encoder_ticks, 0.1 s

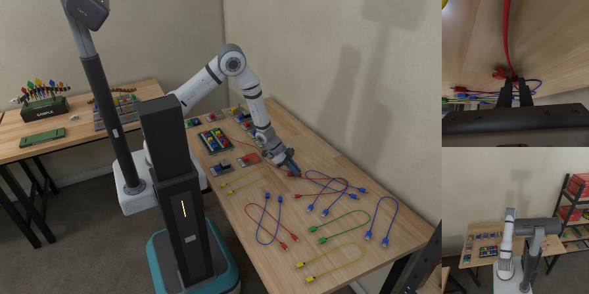R joints 106 48 117 51 -34 -17, -193 -529 20, -57 -41 -71, 59 -81 0, 11. Torso joints 497. Base. Camera -989 101 910, 76 -27 -60, -38 -92 -7
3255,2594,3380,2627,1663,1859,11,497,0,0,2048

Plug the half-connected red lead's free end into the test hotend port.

3252,2571,3389,2643,1665,1857,0,497,0,0,2048
